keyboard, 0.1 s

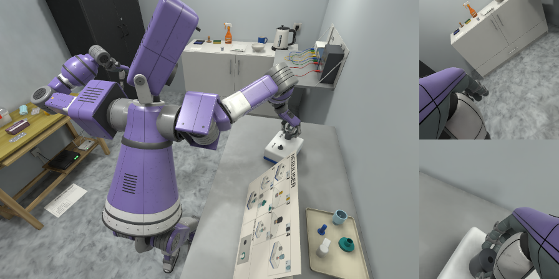R 388 701 836, 1 100 0, 80 -1 -60, 33, tips 15 23 124, 24 70 125, 5 71 125, -10 43 56. L -469 507 1060, 0 100 0, -29 0 -96, 96, tips 15 12 123, 21 -106 124, 4 -106 125, -13 -107 122. Base. Camera 814, -2 66 75, 100 4 0

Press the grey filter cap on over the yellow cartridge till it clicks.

R> r4 z9 thumb 0 -2 0 index 0 2 0 middle 0 2 0 ring 0 -1 3
